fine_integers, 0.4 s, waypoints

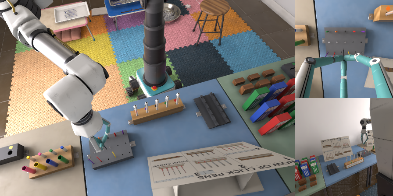R 551 -484 931, 0 0 -100, 62 79 0, 0, tips 0 -6 199, 6 4 200, -6 3 200. Camera 827 -406 1556, -50 20 -84, 43 90 -4
55082,-48396,93146,10281,29650,-3,38,0,-631,19948,551,351,19968,-605,336,19971

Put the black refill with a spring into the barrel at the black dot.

53494,-47616,93163,10289,29705,21,0,0,-482,19901,325,213,19905,-328,174,19898
